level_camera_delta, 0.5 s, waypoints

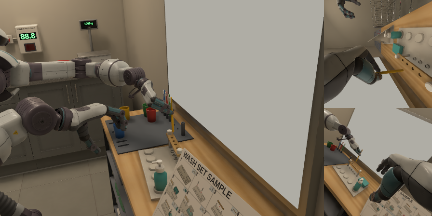R -191 415 845, 34 89 31, 67 -46 58, 85, tips 21 5 153, 33 111 155, 9 111 154. L 9 510 1285, 83 56 -9, 6 7 100, 0, tips 22 -46 153, 24 -71 155, 9 -56 79. Base. Camera 762, -2 36 93, 100 5 0

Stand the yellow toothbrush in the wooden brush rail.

R500500500500500500499t500500500i500500500m500501500 L500522500500500500500t504484495i503518493m500500500 B500500500
